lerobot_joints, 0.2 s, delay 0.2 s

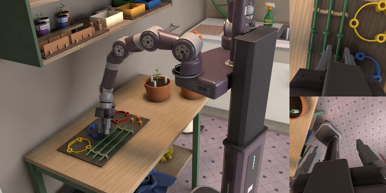R joints 72 -4 20 135 0 29 -36, 131 -405 401, 0 0 -100, -58 -82 0, 94. L joints 19 81 17 60 -46 36 126, 433 413 71, -21 38 -90, 96 26 -11, 32. Torso joints 922. Base. Camera -712 1148 977, 65 -59 -47, -69 -72 -6
{"right_j1.pos": 72.0, "right_j2.pos": -4.0, "right_j3.pos": 20.5, "right_j4.pos": 134.9, "right_j5.pos": -0.4, "right_j6.pos": 28.7, "right_j7.pos": -36.3, "right_grip.pos": 100, "left_j1.pos": 18.5, "left_j2.pos": 81.2, "left_j3.pos": 17.2, "left_j4.pos": 59.9, "left_j5.pos": -46.0, "left_j6.pos": 36.0, "left_j7.pos": 126.5, "left_grip.pos": 34, "t1.pos": 921.6, "forward.pos": 0.0, "left.pos": 0.0, "turn_left.pos": 0.0}

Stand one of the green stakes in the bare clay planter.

{"right_j1.pos": 72.0, "right_j2.pos": -4.0, "right_j3.pos": 20.5, "right_j4.pos": 134.8, "right_j5.pos": -0.4, "right_j6.pos": 28.7, "right_j7.pos": -36.3, "right_grip.pos": 100, "left_j1.pos": 20.0, "left_j2.pos": 88.4, "left_j3.pos": 15.0, "left_j4.pos": 53.8, "left_j5.pos": -45.1, "left_j6.pos": 36.2, "left_j7.pos": 123.8, "left_grip.pos": 34, "t1.pos": 921.6, "forward.pos": 0.0, "left.pos": -0.1, "turn_left.pos": 0.0}
